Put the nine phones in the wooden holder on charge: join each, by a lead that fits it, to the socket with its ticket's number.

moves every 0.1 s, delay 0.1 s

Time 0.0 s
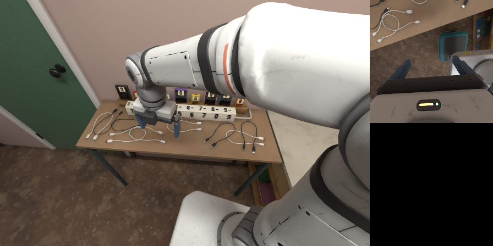C551 R482606323500600500596500471110e540515259

hold
B500500498
B500500492
B500500482
B500500470
R501500501 B499500458
B499500447
B500500435
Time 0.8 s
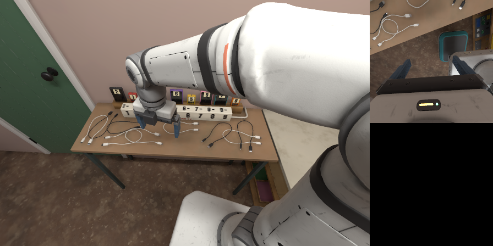C551 R482606323500600500596500471110e540515259

R501500501 B500500425
B499501415
B498501404
R500500499 B499500397
B500500389
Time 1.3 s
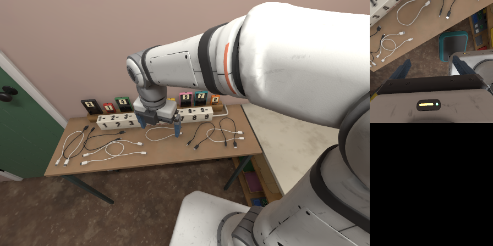C551 R482606323500600500596500471110e540515259

R501500501500501500500 B499501384
R499500500 B499502379
B501500375
B500501373
B496505376
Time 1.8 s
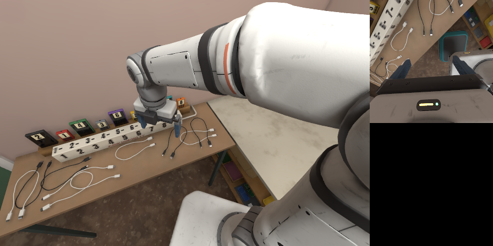C551 R483606323500600501595500470110e540515260

B499499387
B502496393
B500500394
B501499396
B503495406
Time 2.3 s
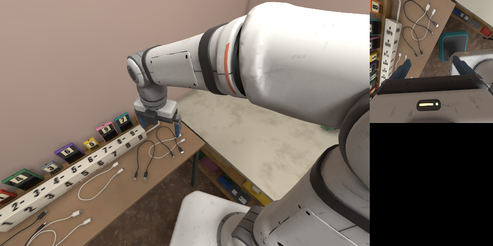C551 R482606323500600500595500470110e540515259

B500499411
B500499416
R496501498 B501494428
B500496433
R497500498 B499497438
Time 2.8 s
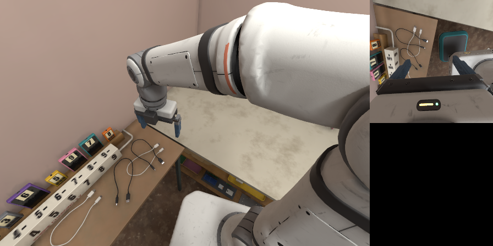C552 R482606323500600500595500470110e539515259

B500494450
B500495460
R500500500500499500500 B499495470
hold
R501500500 B494494487
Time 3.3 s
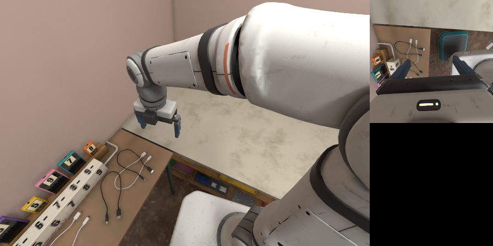C551 R482606323500600500596500471110e541514260

B485495491
R497499497 B476495492
B468495491
B461496489
R500500499 B455497487
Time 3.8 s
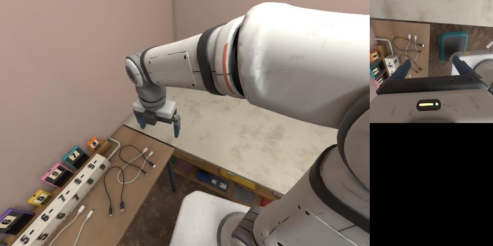C551 R482606322500600500596500471110e540515259

B450497487
B446498487
B444498487
B445499487
B448499487
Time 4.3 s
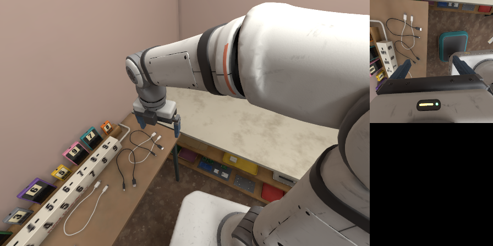C551 R482606323500600500596500471110e540515259

B452500487
B457500487
B464500487
B473500487
B482500487
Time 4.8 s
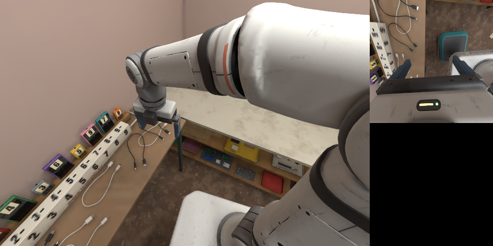C551 R482606323500600501596500471110e540515260

B491501488
B497501492
B500501501
B501501512
B501501524
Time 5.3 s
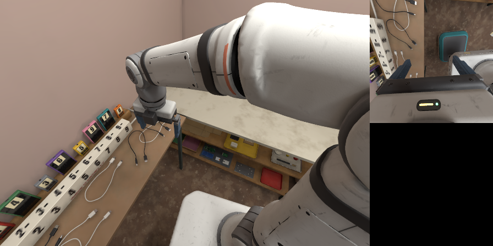C551 R482606322500600500596500471110e540515259

R499500500 B500501539
R499500499 B501501552
B501501561
R500500500 B501502570
B501502580
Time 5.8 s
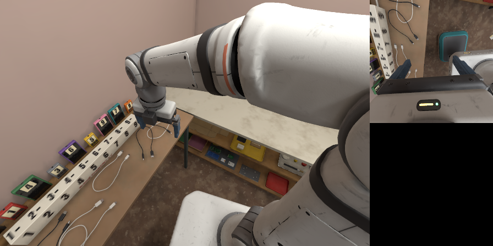C551 R482606322500600500596500471110e540515259

R499500499 B502502591
B502502597
B502501604
B502502609
B500501614
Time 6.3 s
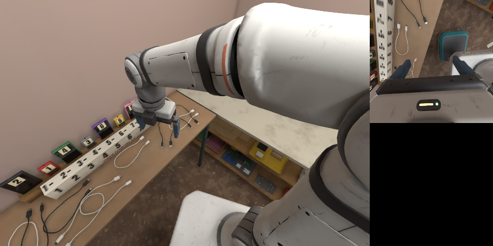C551 R482606322500600501596500471110e540515260

B500501622
R500498497 B503505623
B503503623
B497497613
R504495492501499501500 B498501613
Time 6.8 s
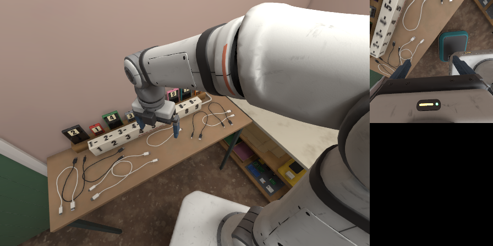C552 R482607321501600500596499471110e541514257

B501505612
B497498604
B498499607
B501503603
R495506509 B498499597
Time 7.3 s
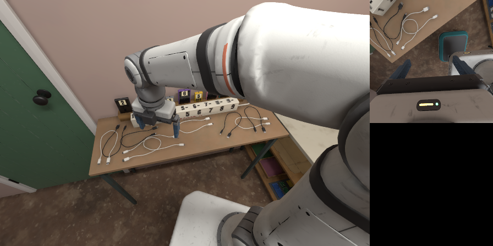C551 R481605323499600502596501472110e538515262

B497497593
B501502587
B501500582
B499496572
B501498570
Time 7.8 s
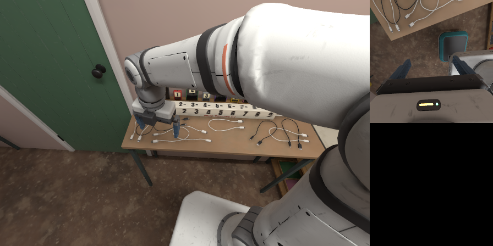C552 R482607322501600500596499472110e541514257

R498502504 B501499566
B499496556
R504497495 B500496550
R500500501500501500500 B501498542
B500496531
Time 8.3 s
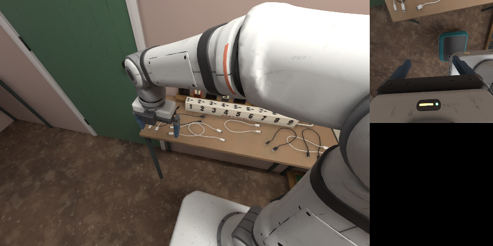C551 R482606323499600501596501472110e539515260

R502499498 B499496521
R502499499
hold
hold
hold
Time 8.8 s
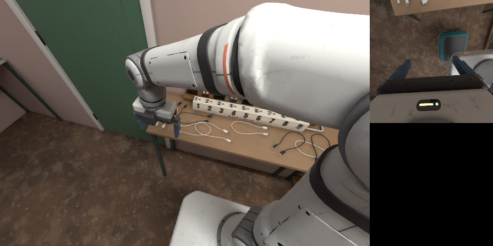C551 R482607322500600500596500471110e540514259

hold
hold
hold
R513503503500499499500 B500500500
R526507507500498498500
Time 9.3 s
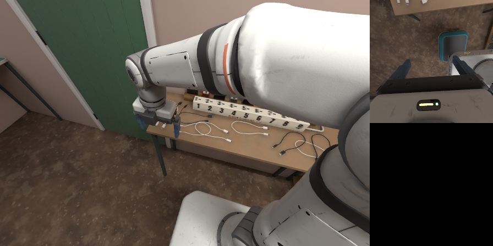C551 R482606322500600500596500471110e540515259

R541509510500496497500
R549509512501494497500
R552509513501493496500
R552509513500492496500
R552511514500491495500
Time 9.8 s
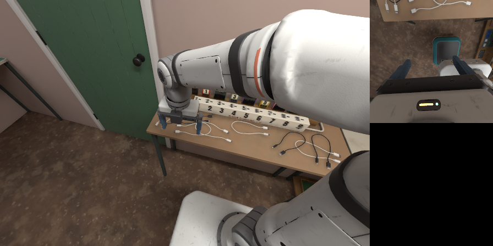C551 R502611328504600501598496479110e544514256

R553512515500490495500
R554511516499489495500
R554511516499488495500
R553510516498487495500
R552510515498487495500
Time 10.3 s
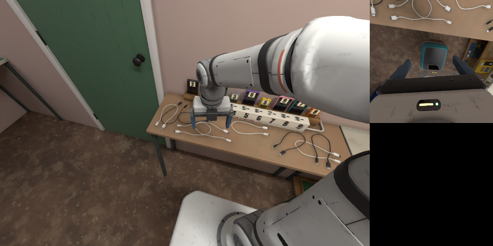C551 R530616335511599501599489497110e546514257

R551510515497486495500
R552510515497485495500
R553510514496484495500
R554510513496484495500
R554511513496483495500
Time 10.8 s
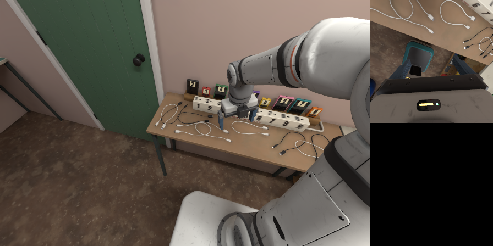C551 R557622343518598499596483523110e548515265

R553511514496483496500
R548510514496485496500
R542509513496487497500
R530507509497490497500
R520504505498493498500
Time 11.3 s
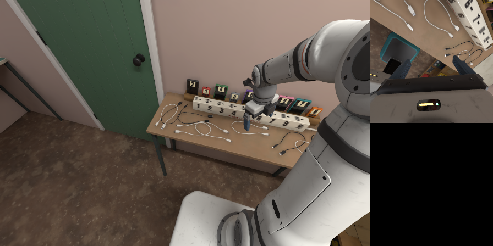C551 R582627350524597497585480550110e553517277

R509501503
hold
hold
hold
R505507505503503500460
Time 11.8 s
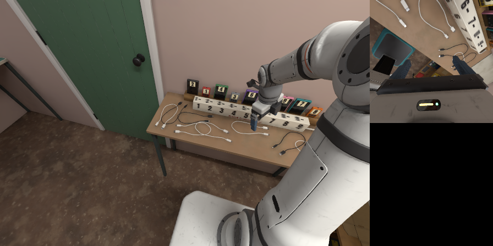C551 R587628351526597497581480555110e555518279

R511515511507507500460
R515521516510510500460
R516522517513511500460
R515522516514512501460
R515521515514512502460
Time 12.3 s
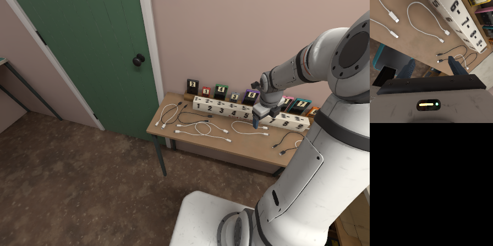C551 R593636357526596507587474541083e558520284

R513520515514512503460
R512520515514511503460
R512518515514511504460
R512518514514511505460
R512517514514511505463
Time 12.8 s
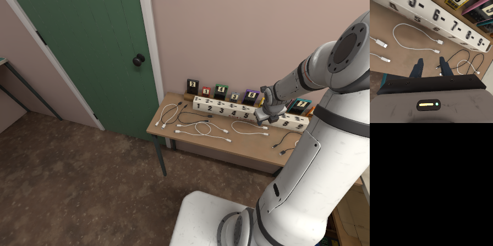C551 R600647365524594525595472515038e563524291

R512517514513511506500
R511517515513511507500
R512518515513511507500
R512519516513510507500
R512519518513510508500
